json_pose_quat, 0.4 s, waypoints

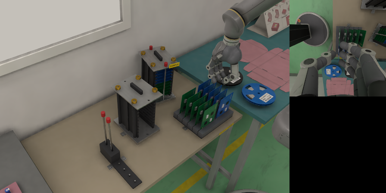R 458 40 1097, 0 0 -100, 100 -1 0, 8, tips 0 -17 174, 30 14 177, 0 14 177, -30 14 177. Base. Camera -55 920 1826, 57 -49 -66, -64 -77 1
{"arm": {"position": [0.458, 0.040, 1.097], "rotation": [0.000, -0.712, -0.702, -0.001], "gripper": 0.008, "thumb": [0.000, -0.017, 0.174], "index": [0.030, 0.014, 0.177], "middle": [0.000, 0.014, 0.177], "ring": [-0.030, 0.014, 0.177]}, "base": [0.000, 0.000, 0.000]}

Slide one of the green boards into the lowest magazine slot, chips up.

{"arm": {"position": [0.463, 0.050, 0.957], "gripper": 0.009}}
